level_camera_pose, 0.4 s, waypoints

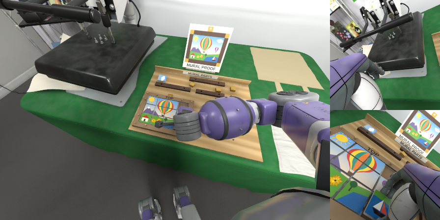R 69 481 242, 0 100 0, 24 0 97, 47, tips 15 14 125, 24 77 126, 6 76 125, -10 43 56. L -303 111 120, 0 100 0, 28 0 -96, 96, tips 15 12 123, 21 -106 124, 4 -106 125, -13 -107 122. Base. Head -16 57. Camera 519, 0 84 55, 100 0 0
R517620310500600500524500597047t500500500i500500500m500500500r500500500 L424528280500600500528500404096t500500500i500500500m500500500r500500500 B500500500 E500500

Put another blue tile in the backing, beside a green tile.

R517621310500600500522500597032t500512498i499496499m500493498
